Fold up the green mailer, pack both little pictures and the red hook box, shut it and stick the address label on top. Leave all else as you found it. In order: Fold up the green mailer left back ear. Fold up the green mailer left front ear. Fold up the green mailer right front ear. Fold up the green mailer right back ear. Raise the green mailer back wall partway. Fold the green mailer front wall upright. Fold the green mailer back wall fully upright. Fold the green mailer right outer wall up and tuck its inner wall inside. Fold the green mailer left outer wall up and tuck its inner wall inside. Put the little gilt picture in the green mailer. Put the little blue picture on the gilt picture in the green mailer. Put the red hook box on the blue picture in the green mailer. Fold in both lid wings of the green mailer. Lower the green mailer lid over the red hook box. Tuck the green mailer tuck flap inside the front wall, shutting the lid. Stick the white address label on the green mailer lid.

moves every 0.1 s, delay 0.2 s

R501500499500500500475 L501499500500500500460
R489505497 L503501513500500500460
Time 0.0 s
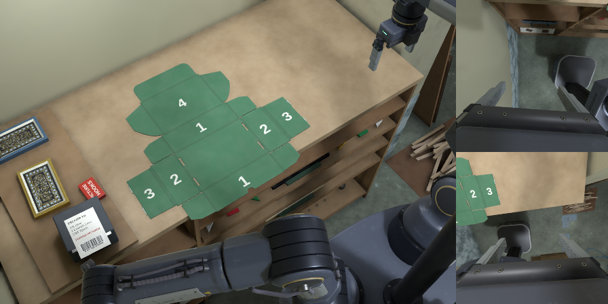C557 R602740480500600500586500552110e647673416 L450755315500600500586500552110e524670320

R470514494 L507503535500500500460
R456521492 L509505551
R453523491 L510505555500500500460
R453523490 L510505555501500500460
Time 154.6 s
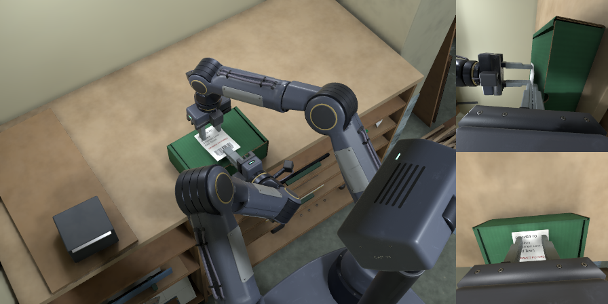C557 R486787456500600500581500559040e554714419 L497785440442517580510599486000e488714369

hold
hold
L499498499500500500514
L500497498
R501504500500500500500 L502496495
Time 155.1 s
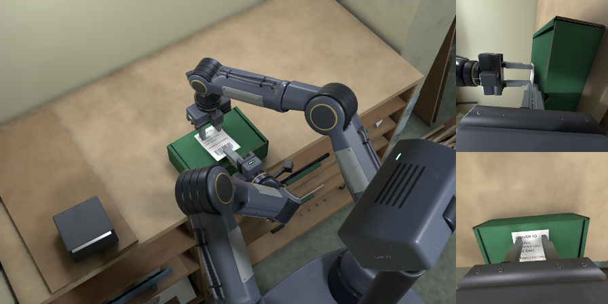C557 R486787456500600500581500558040e554714419 L497785440442517580510599486000e488714369

L505496490
L512495482
L513494478
L504487473
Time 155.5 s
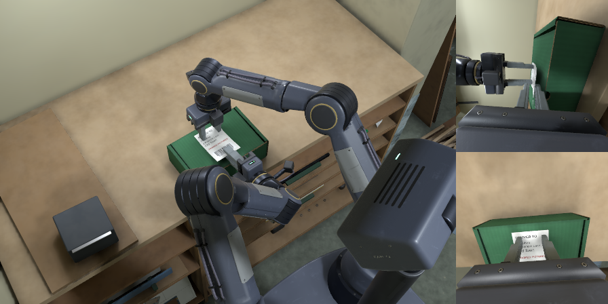C557 R486787456500600500581500558040e554714419 L498783438442517580510599486014e488713368

R501503499 L491479468e489481475
R502499497 L473480470500496500500e481481470
R505494493 L460484474501493501540e480485471
R513494482 L453487476501491501540e481487471
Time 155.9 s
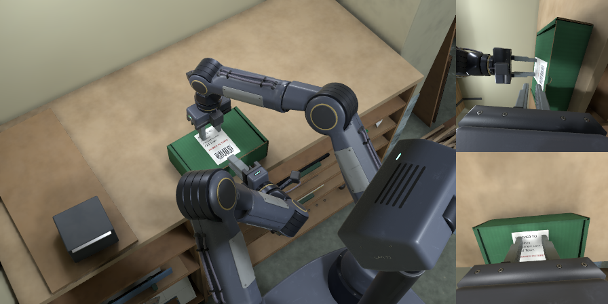C557 R486787456499600500581500558040e554714419 L499778427442517580510599486014e488707362

R518496475 L453487476501491501540e482488469
R513503482 L455487477501491501540e484489469
R505508493 L454488477501491501540e485490468
R501508499 L453487477501491501540e487490467
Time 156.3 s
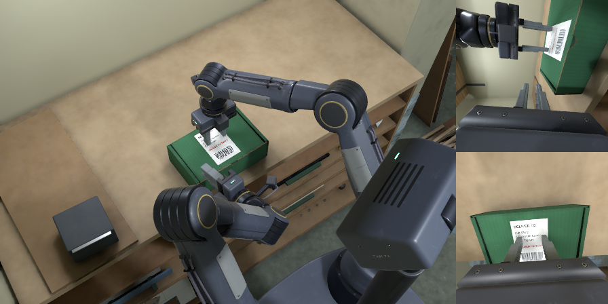C557 R491786449500600500581500559040e559708416 L481772417433516573511599488018e480701349

R500503499 L457489478501491501533e491492469
R502498497 L472492486e495495480
R505493493 L490497494
R512493483 L500499499500499500500
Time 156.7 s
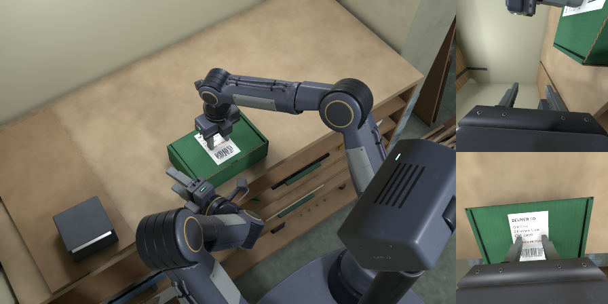C557 R492788448500600501581500559040e561707416 L460767407424514563511599491071e474697334

R518497476
R514504482
R506509493 L501499499
R500508499
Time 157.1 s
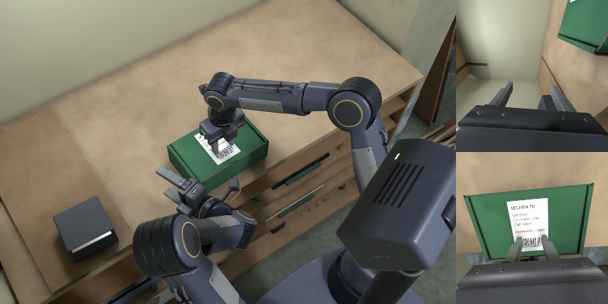C557 R496786442500600500581500559040e565703413 L459767407423514562511599491079e474696334

R500503500
hold
hold
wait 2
L501500500
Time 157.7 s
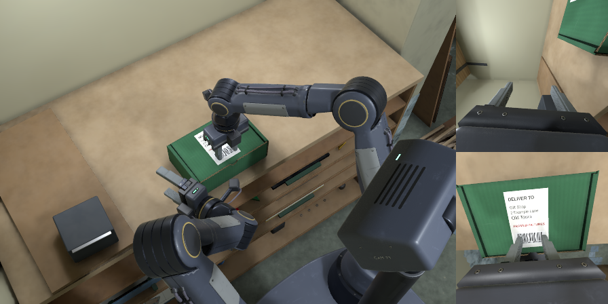C557 R497788440500600500581500559040e566702413 L459767406423514562511599491079e474696334

hold
L501499500
L501499500
hold
R501500500500500500540
R503484501
R507465504
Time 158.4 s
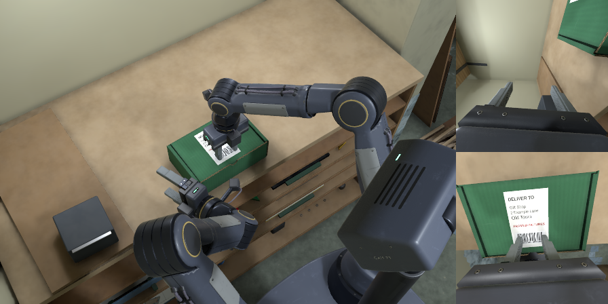C557 R497788440500600500581500559040e566702413 L459767407423514562511599491079e474696334

R517459510
R528465517
R535473522
R537476523
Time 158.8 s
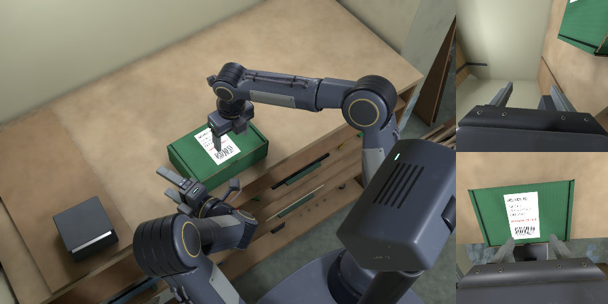C557 R502776443500600500581500559080e570700411 L459767407423514562511599491079e474696334

R537477523
R537476523
R538476523
R535479521
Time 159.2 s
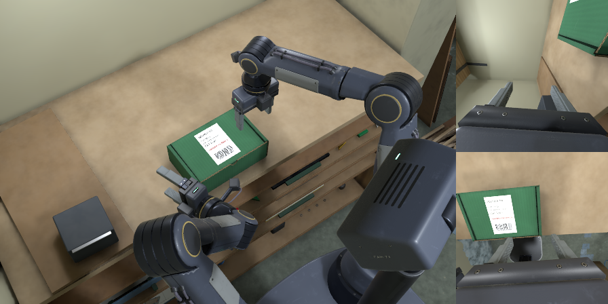C557 R519764455499600500581500559080e583696410 L459767407423514562511599491079e474696334

R523486514
hold
R501499500
hold
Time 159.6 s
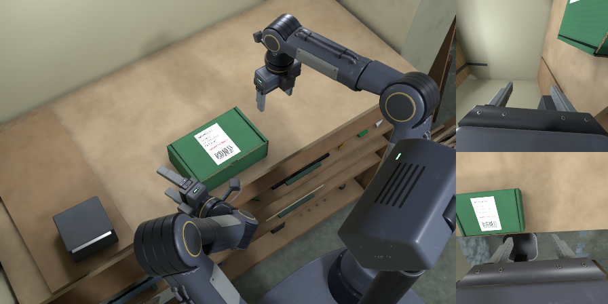C557 R529758461499600500581500559080e588695409 L459767407423514562511599491079e474696334

hold
hold
hold
hold
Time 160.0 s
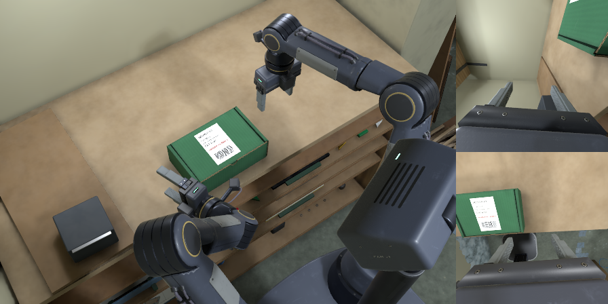C557 R529758461500600500581500558080e588695409 L459767407423514562511599491079e474696334

hold
hold
hold
R500499499
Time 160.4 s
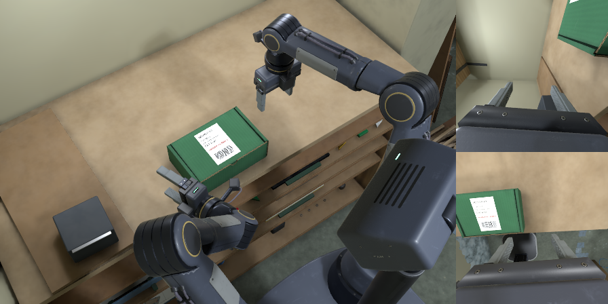C557 R529758461500600500581500559080e588695409 L459767407423514562511599491079e474696334

done
